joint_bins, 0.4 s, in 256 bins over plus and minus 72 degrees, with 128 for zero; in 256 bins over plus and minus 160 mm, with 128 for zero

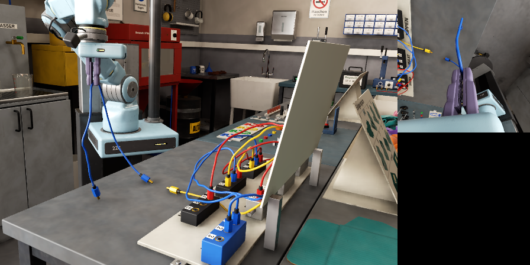R joints 52 51 74 68 163 -107 69, 624 -203 297, 8 -3 -100, -41 -91 0, 3. Torso joints 550. Camera 1506 -349 393, -87 43 -24, 43 90 4

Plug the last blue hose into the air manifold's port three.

126 136 122 131 114 143 141 2 128
